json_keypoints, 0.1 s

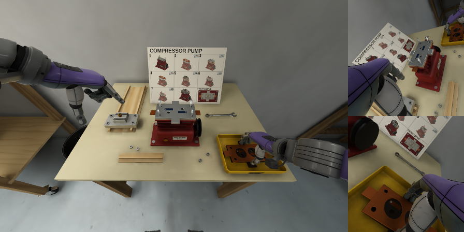R 392 -302 28, 1 -1 -100, 100 5 1, 71, tips 15 2 124, 21 88 125, 4 89 125, -12 88 121. L 413 197 247, 0 0 -100, -73 69 0, 67, tips 15 10 123, 16 -102 125, 6 -43 74, -10 -41 66. Base. Head 0 48. Camera 181 0 477, 67 0 -74, 0 -100 0
{"right": {"points": [390.9, -301.2, 147.9, 346.4, -304.7, 27.6, 437.4, -300.0, 28.3], "thumb": [15.0, 1.9, 124.3], "index": [21.0, 87.5, 125.0], "middle": [3.9, 88.7, 125.0], "ring": [-12.2, 88.2, 121.3]}, "left": {"points": [413.7, 196.7, 367.1, 381.4, 227.0, 247.3, 445.2, 167.1, 246.9], "thumb": [15.4, 9.8, 123.4], "index": [15.6, -101.9, 125.0], "middle": [6.2, -43.5, 74.1], "ring": [-10.3, -40.6, 65.9]}, "base": [0.0, 0.0, 0.000], "head": [-0.001, 0.836]}

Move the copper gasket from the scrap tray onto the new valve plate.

{"right": {"points": [390.7, -301.4, 146.2, 350.8, -304.5, 26.0, 432.2, -300.4, 26.5], "thumb": [15.1, 6.1, 124.5], "index": [21.0, 81.5, 125.0], "middle": [3.9, 83.7, 125.0], "ring": [-12.2, 83.2, 121.3]}, "left": {"points": [413.8, 196.5, 367.0, 381.5, 227.0, 247.3, 445.4, 166.8, 246.8], "thumb": [15.4, 9.9, 123.4], "index": [15.6, -104.1, 124.4], "middle": [6.2, -43.7, 73.8], "ring": [-10.3, -40.7, 65.4]}}
